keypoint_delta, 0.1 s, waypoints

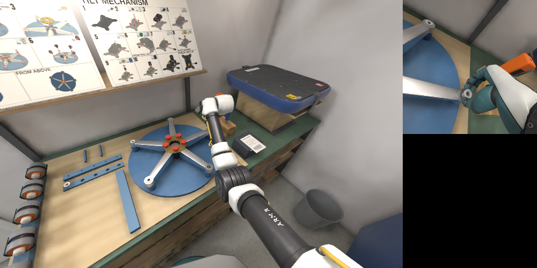R 58 492 608, 0 100 0, -25 0 97, 16, tips 15 31 125, 24 63 125, 7 63 125, -10 41 61, -21 40 55. Base. Head -13 35. Camera 608, 2 67 74, 100 -3 0

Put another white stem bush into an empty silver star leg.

R500504500497500515505500483t500504499i500497499m499497499r500500499l500500499 B500500500
